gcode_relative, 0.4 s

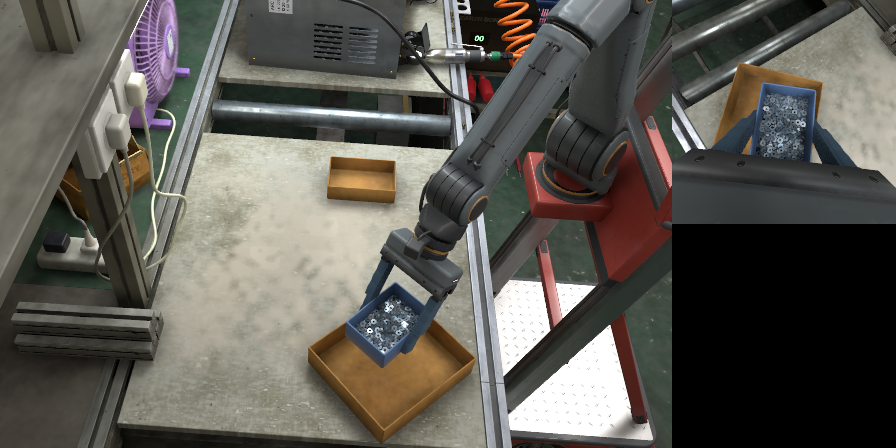R 478 411 853, 31 33 -89, 74 -68 1, 90. Camera 569 1082 1834, 1 -68 -74, -100 -6 4

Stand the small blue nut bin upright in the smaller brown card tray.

G91 G1 X-7.9 Y21.5 Z-0.5 A-0.1 B-0.2 C-3.9 S80.1
